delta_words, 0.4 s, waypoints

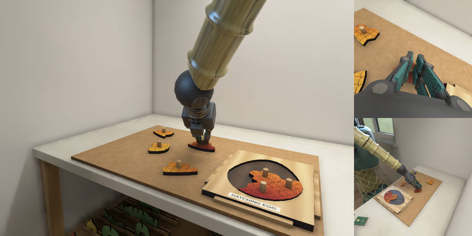R 87 204 656, 21 67 71, 96 0 -29, 11. Camera 256, 1 23 97, 100 -3 0

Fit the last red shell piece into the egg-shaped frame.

R up 14 near 1 cw 1 close 11
